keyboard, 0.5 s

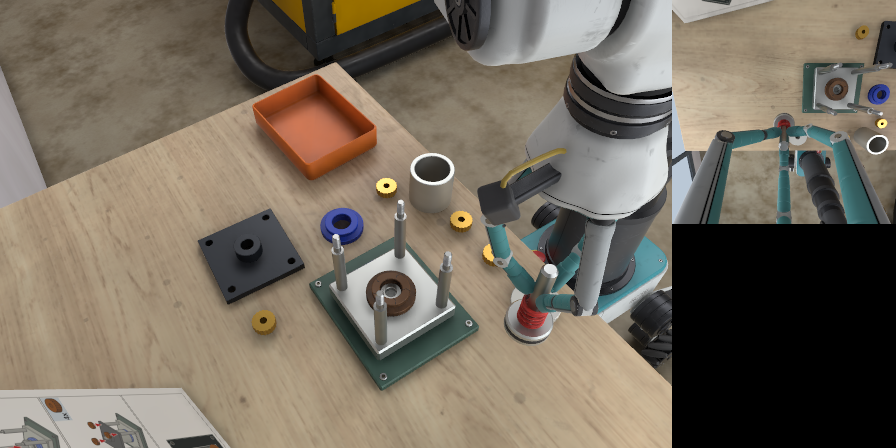R 144 434 258, 0 100 0, -2 0 100, 9, tips 0 -10 199, 10 5 199, -10 6 199. Camera 594, -6 79 61, 100 8 0

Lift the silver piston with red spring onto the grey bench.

> d10 f64 s7 x9
